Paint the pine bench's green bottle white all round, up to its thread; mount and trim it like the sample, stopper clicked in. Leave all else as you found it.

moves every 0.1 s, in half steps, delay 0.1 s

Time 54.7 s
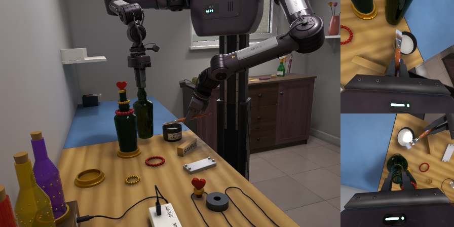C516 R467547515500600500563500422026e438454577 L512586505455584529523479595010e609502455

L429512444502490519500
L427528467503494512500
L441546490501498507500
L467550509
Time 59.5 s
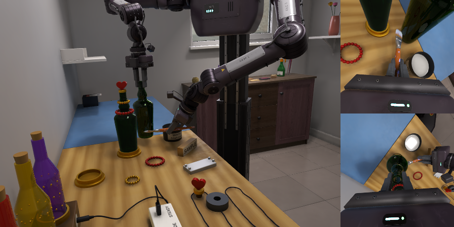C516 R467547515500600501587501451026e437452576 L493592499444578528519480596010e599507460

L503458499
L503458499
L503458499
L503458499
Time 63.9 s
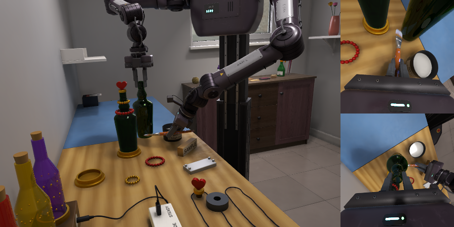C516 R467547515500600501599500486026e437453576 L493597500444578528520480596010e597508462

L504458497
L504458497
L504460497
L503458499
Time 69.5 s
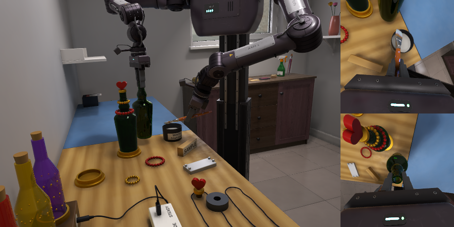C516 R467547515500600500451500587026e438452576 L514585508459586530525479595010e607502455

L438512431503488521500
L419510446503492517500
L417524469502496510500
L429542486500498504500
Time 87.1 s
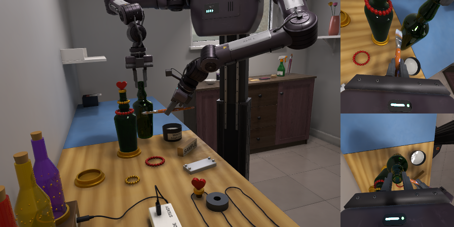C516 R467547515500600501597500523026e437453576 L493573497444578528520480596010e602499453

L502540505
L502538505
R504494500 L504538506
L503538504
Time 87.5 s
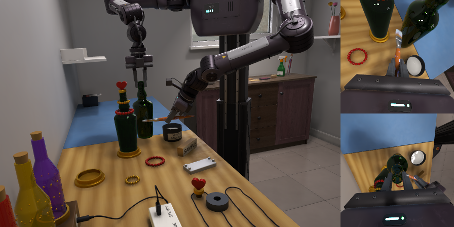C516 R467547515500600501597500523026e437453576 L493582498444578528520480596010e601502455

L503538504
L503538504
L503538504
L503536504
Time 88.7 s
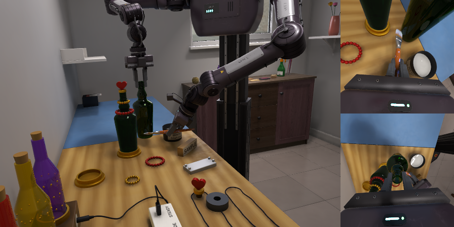C516 R467547515500600500592500540026e438453577 L493594498444578528520480596010e598507461

L503458499
L502458501
L502458501
L504460497
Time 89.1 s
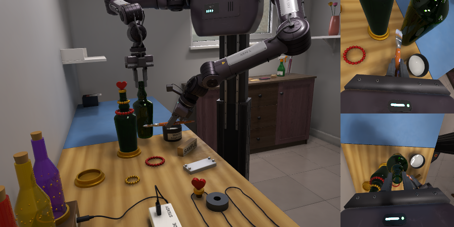C516 R467547515500600500592500540026e438453577 L493585498444578528520480596010e600504457

L503460499
L503458499
L503458499
L503460499
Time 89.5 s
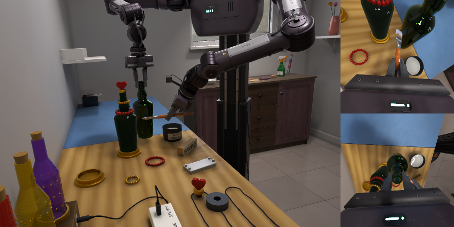C516 R467547515500600500592500540026e438453577 L493577497444578528520480596010e601501454

L502460501
L502460501
R503496499498498499500 L502460501
L503462499
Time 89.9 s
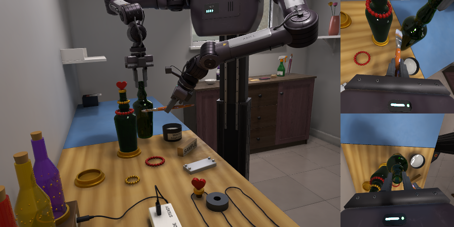C516 R467547515500600500592500540026e438453577 L493568496444578528520480596010e602498452

L504476502
hold
hold
hold
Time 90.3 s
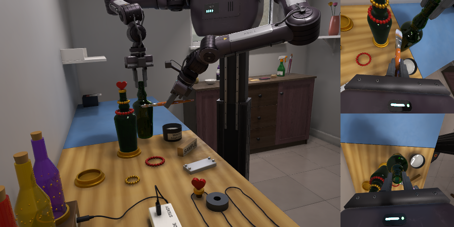C516 R467547515500600500591500541026e438453577 L493564496443578528520480596010e602496451

hold
hold
hold
hold
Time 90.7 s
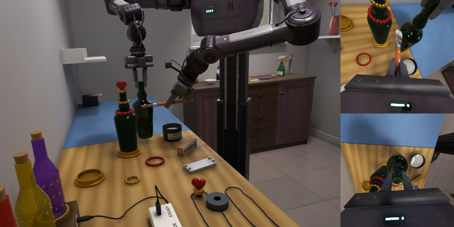C516 R467547515500600500591500541026e438453577 L493564496443578528520480596010e602496451

hold
hold
hold
hold
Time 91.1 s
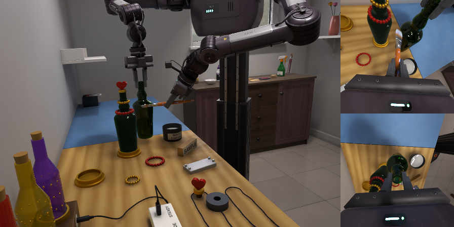C516 R467547515500600500591500541026e438453577 L493564496443577528520480596010e602496451

R504494500497480501500 L502500505
R504494500497462501500 L500504509
R504494500498472499500e499492493 L500516509
L503530508
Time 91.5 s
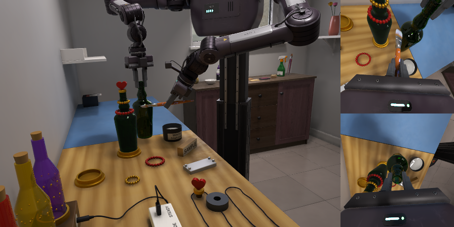C516 R467547515500600501584500555026e438453577 L493565497443577528519480596010e602497451

L503538508
L502538510
L502538510
L503538508
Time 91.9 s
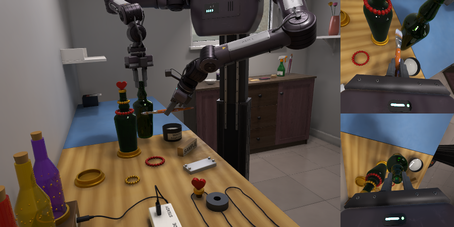C516 R467547515500600501582499557026e437452576 L493573497444578528519480596010e601499453

L503538508
L503538508
L501538507
L501538507
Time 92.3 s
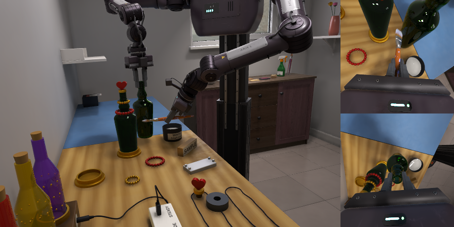C516 R467547515500600501582499557026e437452576 L493582498444578528519480596010e600502456

L503538508
L504538506
L502538505
L502538505
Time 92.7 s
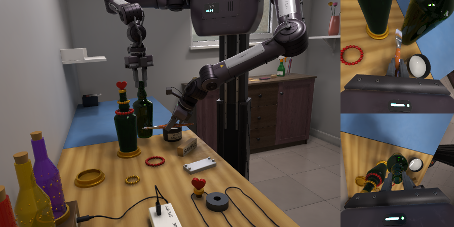C516 R467547515500600501583499556026e437452576 L492591499444578528520480596010e598505459

R503496499497500501500 L503538508
R503496499497496501500 L502534505
R504496500497480501500 L503520504
R504496500498464499500 L502502501
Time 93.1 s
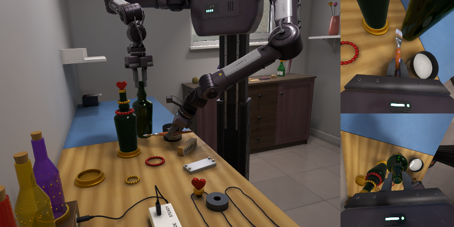C516 R467547515500600500581500559026e437452576 L492599500444578528520480596010e596508462

R504494500498472499500 L503482499
L504466497
L503458499
L503458499
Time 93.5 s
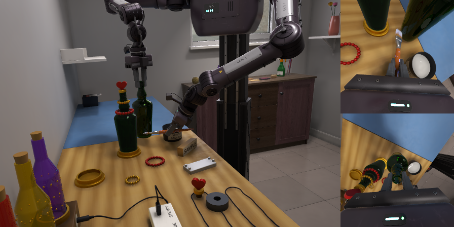C516 R467547515500600501570500571026e437452576 L492595500444578528520480596010e596507461

L501458498
L503458499
L504460497e510492489
L503458499
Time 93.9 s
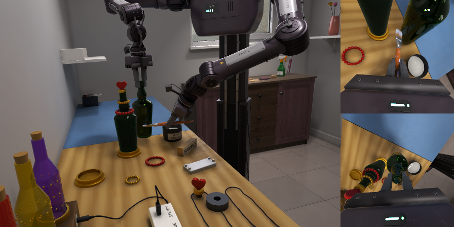C516 R467547515500600501571500571026e437452576 L493586499444578528520480596010e599504458

L504460500
L503458499
L503458499
L503458499
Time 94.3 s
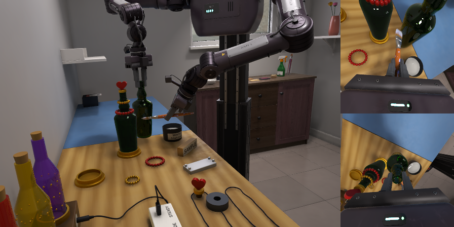C516 R467547515500600501571500571026e437452576 L493577498444578528520480596010e601502455

L503460499
L502458501
L502460501
L503464499
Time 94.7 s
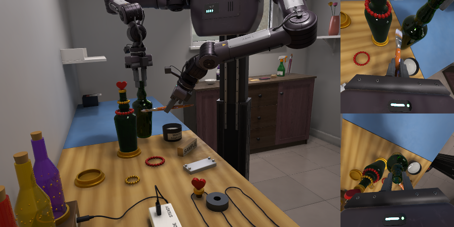C516 R467547515500600501571500571026e438452576 L493568497444578527519480596010e601499452

L505476489
L511494481
L532524484500500500500
L553550496499500497500
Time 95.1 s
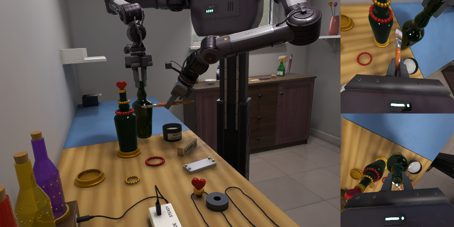C516 R467547514500600499571500571026e438452577 L494565494444578528521480596010e603496451

L565566513498500495500
R504496502502496501500 L564566524497502492500
R504496502502476501500 L557550538496510485500
R502496501500452500500 L545528550495516478500
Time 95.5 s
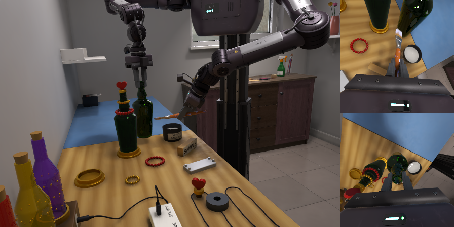C516 R467547514500600500568500573026e438452577 L507579498449581528521480596010e611499452

R500498500500430500500 L529508551493520472500
R499498502499414502500 L521498550493520472500
R501496503499406502500e502494496 L516498545491518472500
R505494503500406500500 L514506540491516472500
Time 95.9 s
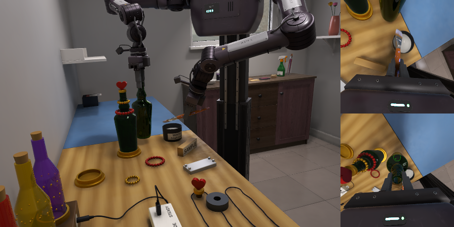C516 R467547514500600500518500598026e438452577 L513581508470591530531479593010e601499453

R506494501500406500500 L507520528490510471500
R504496500500406500500 L499530515488506474500
R502496501500406500500 L496528509490502480500
R504496502499406502500e501492494 L497518505494500488500
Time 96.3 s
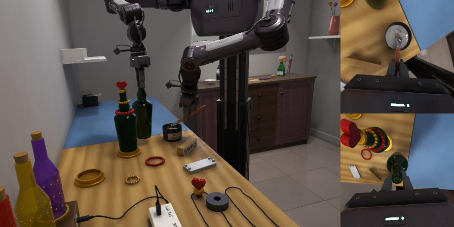C516 R467547514501600500449500586026e438452576 L513586514491597524533480592010e583500460

R504496502499406502500 L504506502498498499500
R504494500499408502500 L510496498502496510500
R506494501500422500500 L512490497507492519500
R504494500500440500500 L512486497510490525500
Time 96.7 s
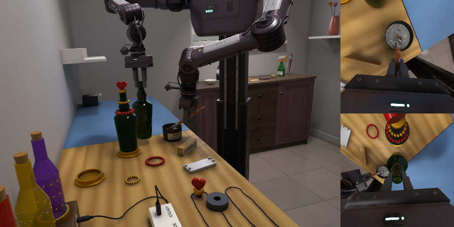C516 R467547515500600500406500533026e437451576 L514587514489597523531481593010e581500461

R502496501500468500500 L512484497510490529500
R502496501499490502500 L512484497510490529500
L510488498509492522500
L507492499505496513500
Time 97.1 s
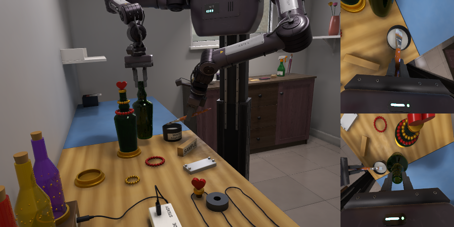C516 R467547514500600500401500513026e438451576 L516584513467590529528479594010e602501455

L504494500502498505500
R502498501500500500500
hold
R504496502
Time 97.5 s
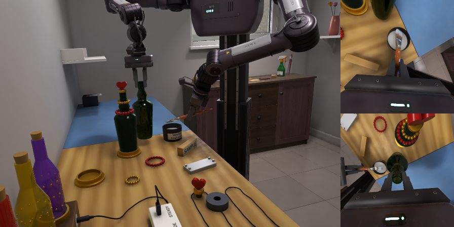C516 R467547514500600500401500513026e438451576 L516584512465589530527479594010e604501454

hold
hold
hold
hold
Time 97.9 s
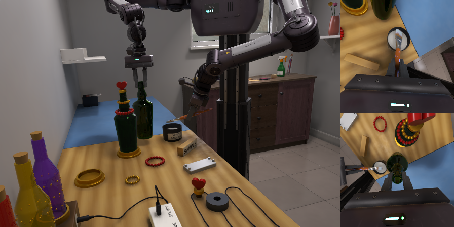C516 R467547515500600500401500513026e438451576 L516584512465589530527479594010e604501454

hold
hold
hold
hold
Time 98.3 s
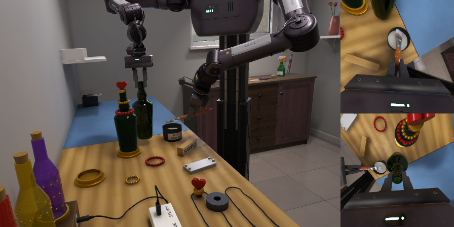C516 R467547514500600500401500513026e438451576 L516584512465589530527479594010e604501454

hold
hold
L503500499501500503500
L497502488502496505500
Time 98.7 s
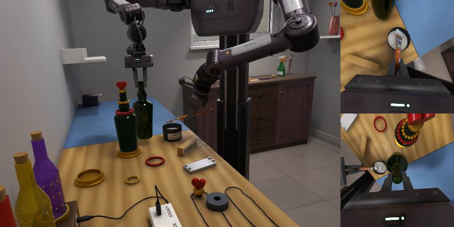C516 R467547515500600500401500513026e438451576 L516584512465589530527479594010e604501454

L488506470502492510500
L474512443503488517500
L458516425504486524500
L434512429503488521500
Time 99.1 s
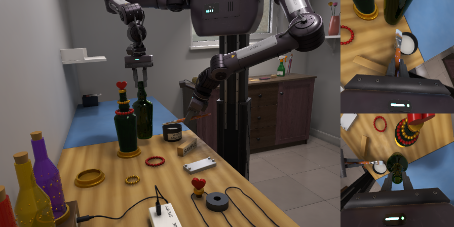C516 R467547515500600500401500513026e438451576 L511586503454584529523479595010e608501454

L418510445502492514500
L416524467502496510500
L430542484
L461548503
